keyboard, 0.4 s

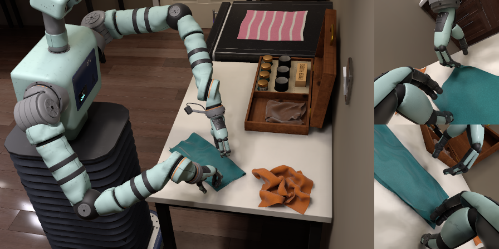R -36 1065 1006, 7 100 5, 81 -8 58, 26, tips 12 20 105, 18 59 105, 3 59 105. L 8 1015 1119, 0 100 1, -36 -1 93, 32, tips 12 -17 105, 18 -62 106, 4 -61 105. Base. Camera 1087, -6 62 78, 100 10 0

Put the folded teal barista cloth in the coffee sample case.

R> x1 L> d44 f9 s37 e7 z4 thumb -1 1 0 index 0 -1 0 middle 0 -1 0
